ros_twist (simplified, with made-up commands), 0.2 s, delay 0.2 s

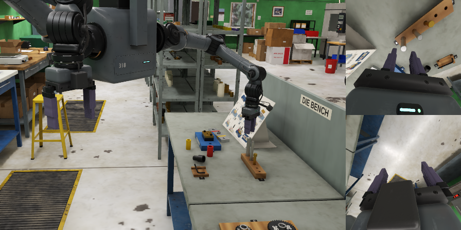R 353 -498 480, 0 0 -100, 0 -100 0, 94. L 341 555 165, 0 -1 -100, -6 -100 1, 36. Base. Camera 1008 -969 730, -58 76 -29, 79 61 3

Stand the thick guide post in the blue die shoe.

right_twist: {linear: {x: 0.000, y: 0.000, z: 0.000}, angular: {x: 0.00, y: 0.00, z: 0.00}}
right_gripper: {position: 0.094}
left_twist: {linear: {x: 0.002, y: -0.002, z: -0.001}, angular: {x: 0.00, y: 0.00, z: 0.00}}
left_gripper: {position: 0.036}
cmd_vel: {linear: {x: 0.000, y: 0.000}, angular: {z: 0.00}}
